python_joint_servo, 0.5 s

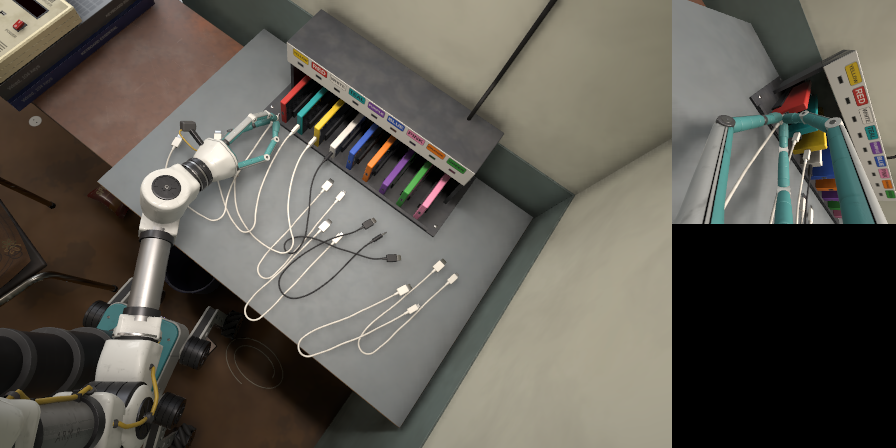R joints -6 6 -19 91 -67 -39 137, 615 -233 50, 90 -31 -30, -13 -86 50, 2, tips 0 -10 198, 4 2 198, -7 3 199. Torso joints 465. Base. Camera 180 -464 841, 32 3 -95, 33 -94 8
arm.servo_j([-0.111, 0.104, -0.325, 1.596, -1.167, -0.673, 2.391])
arm.gripper.move(0.002)
arm.move_thumb(0.000, -0.010, 0.198)
arm.move_index(0.004, 0.002, 0.198)
arm.move_middle(-0.007, 0.003, 0.199)
torso.move(0.465)
base.move(0.000, 0.000, 0.000)

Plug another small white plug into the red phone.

arm.servo_j([-0.097, 0.105, -0.320, 1.583, -1.154, -0.668, 2.382])
arm.gripper.move(0.000)
arm.move_thumb(-0.001, 0.001, 0.195)
arm.move_index(0.000, -0.002, 0.196)
arm.move_middle(0.004, -0.008, 0.194)
